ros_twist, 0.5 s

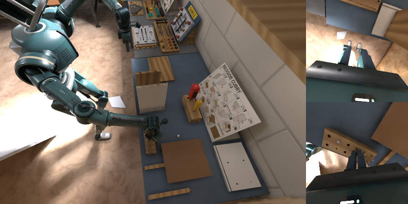R 549 -518 890, -2 -3 -100, 65 -76 0, 6. L 471 36 1111, -1 1 -100, 3 -100 -1, 34. Base. Camera 508 -777 1712, 9 53 -85, 99 -15 1

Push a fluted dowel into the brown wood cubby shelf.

right_twist: {linear: {x: 0.000, y: 0.001, z: 0.214}, angular: {x: 0.00, y: 0.00, z: 0.00}}
right_gripper: {position: 0.000}
left_twist: {linear: {x: 0.000, y: 0.000, z: 0.000}, angular: {x: 0.00, y: 0.00, z: 0.00}}
left_gripper: {position: 0.034}
cmd_vel: {linear: {x: 0.000, y: 0.000}, angular: {z: 0.000}}
